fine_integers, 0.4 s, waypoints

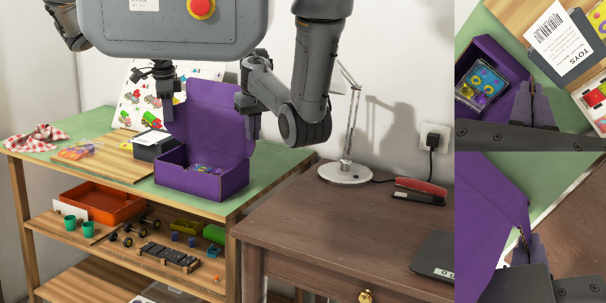R 472 -69 171, 7 2 -100, 51 -86 2, 7. L 588 200 171, 4 -6 -100, 98 21 2, 7. Base. Camera -1016 -261 718, 91 16 -37, 17 -98 0
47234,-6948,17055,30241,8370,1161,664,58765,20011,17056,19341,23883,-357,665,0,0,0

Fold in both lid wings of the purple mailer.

46195,-4801,16866,31067,2219,1771,425,56464,19253,16721,14047,26812,-372,436,20,-5,0
